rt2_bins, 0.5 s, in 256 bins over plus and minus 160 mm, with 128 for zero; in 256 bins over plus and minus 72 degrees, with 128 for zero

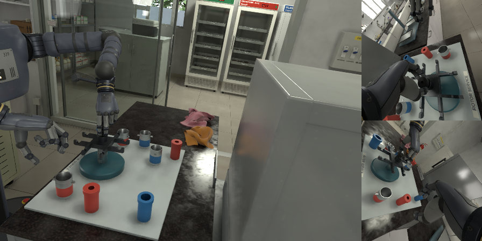R 525 -270 227, 34 6 -94, 53 81 24, 47, tips 15 16 124, 23 77 125, 6 77 125, -10 40 66, -21 40 59. L 526 -1 176, 0 1 -100, -53 85 0, 24, tips 14 -28 124, 24 -66 125, 5 -67 125, -10 -43 56, -22 -42 51. Camera 935 -724 599, -16 90 -40, 97 23 13

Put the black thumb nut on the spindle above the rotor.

0 128 128 128 128 128 128 131 128 128 128 128 128 128 128 128 128 128 128 128 128 128 128 128 128 128 128 128 50 231 129 128 129 128 128 128 128 128 128 128 128 128 128 128 128
